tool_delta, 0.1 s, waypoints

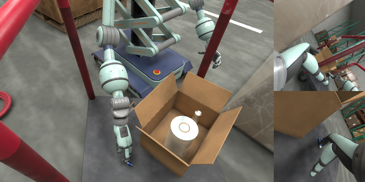R -59 734 304, -27 96 -7, 40 5 -91, 96, tips 15 -12 123, 23 106 124, 6 106 126, -10 40 66. L 427 597 794, -80 -17 -57, -57 -3 82, 96, tips 15 12 123, 21 -106 124, 4 -106 125, -13 -107 122. Camera 935, 1 75 66, 100 -1 0

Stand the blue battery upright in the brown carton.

R501500503t500500501i500500500m500500500r500500500 L500500500
